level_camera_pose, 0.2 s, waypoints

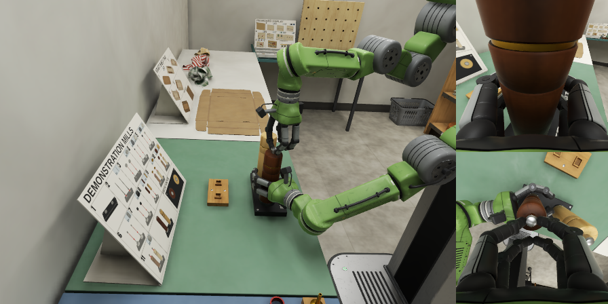R 175 456 778, 0 100 0, -40 0 92, 14, tips 18 -15 146, 18 15 146, -18 8 143, -18 -5 143. L 136 581 811, -48 10 87, 88 0 48, 24, tips 18 20 147, 18 -20 146, -18 -20 146, -18 20 146. Base. Camera 1480, 2 52 85, 100 -5 0
R544614444500600500460500592014t500500500i500500500m500500500r500500500 L534645453452510587588500548024t500500500i500500500m500500500r500500500 B500500500

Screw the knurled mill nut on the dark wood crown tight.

R544614443500600500501500600000t500509497i500486495m500497498r500504498
